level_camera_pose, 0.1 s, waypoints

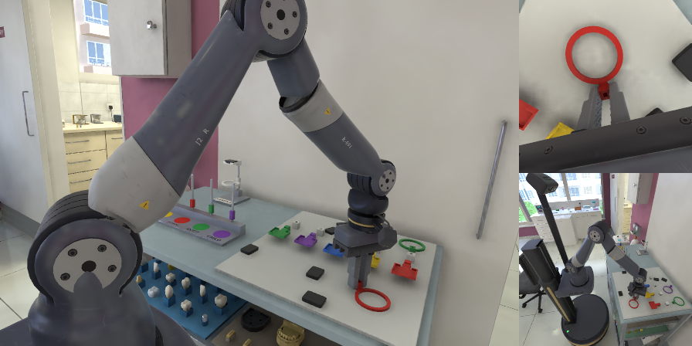R 218 359 565, 0 100 0, -91 0 -41, 13. Base. Camera 383, 1 24 97, 100 -4 0
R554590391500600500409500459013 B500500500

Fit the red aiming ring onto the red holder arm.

R554589391500600500409500459000 B500501500
